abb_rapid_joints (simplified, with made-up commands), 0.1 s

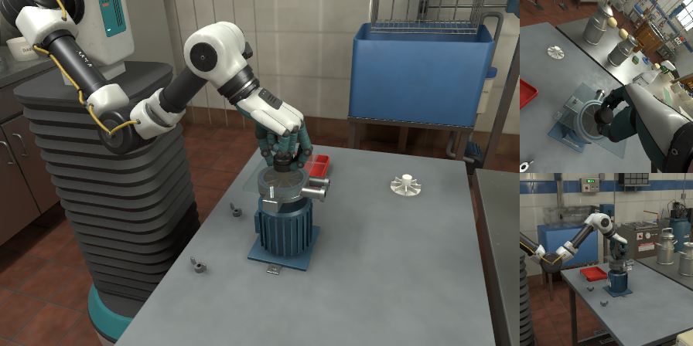R joints 40 14 95 14 -95 1, 593 -311 202, 0 0 -100, 100 0 0, 28, tips 14 26 124, 24 70 125, 6 69 125, -10 40 60, -21 39 55. Torso joints 340. Base. Camera 745 -889 552, -27 80 -53, 96 29 -6
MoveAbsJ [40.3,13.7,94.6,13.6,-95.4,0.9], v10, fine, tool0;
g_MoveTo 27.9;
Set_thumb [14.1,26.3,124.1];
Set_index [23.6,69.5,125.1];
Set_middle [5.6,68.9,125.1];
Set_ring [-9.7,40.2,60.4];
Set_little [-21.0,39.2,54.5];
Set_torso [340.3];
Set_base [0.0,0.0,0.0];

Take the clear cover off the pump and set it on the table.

MoveAbsJ [42.2,13.8,95.0,13.7,-97.7,1.1], v150, fine, tool0;
g_MoveTo 13.1;
Set_thumb [16.9,52.2,115.5];
Set_index [22.7,57.8,122.2];
Set_middle [5.5,58.0,121.2];
Set_ring [-9.7,41.2,57.3];
Set_little [-21.0,40.2,52.5];
Set_base [0.1,-0.1,0.0];
